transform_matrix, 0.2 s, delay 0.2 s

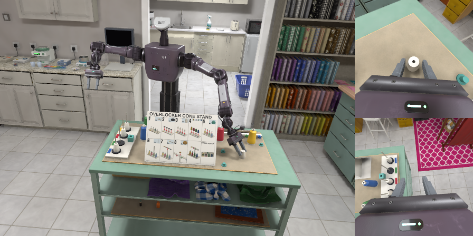R 605 -290 1160, 55 15 -82, 26 -97 0, 46. L 506 739 849, 28 61 -74, 91 -42 0, 45. Base. Camera 1969 773 1808, -84 -28 -46, -33 94 4
right matrix: 0.791 0.258 0.555 0.605 0.212 -0.966 0.148 -0.290 0.574 0.000 -0.819 1.160; gripper: 0.046
left matrix: 0.311 0.908 0.280 0.506 0.671 -0.419 0.612 0.739 0.673 -0.003 -0.740 0.849; gripper: 0.045
base: 0.000 0.000 0.000

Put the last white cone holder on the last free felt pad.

right matrix: 0.791 0.258 0.555 0.605 0.211 -0.966 0.149 -0.290 0.575 -0.001 -0.818 1.160
left matrix: 0.311 0.908 0.280 0.506 0.671 -0.419 0.612 0.739 0.673 -0.003 -0.740 0.854; gripper: 0.027
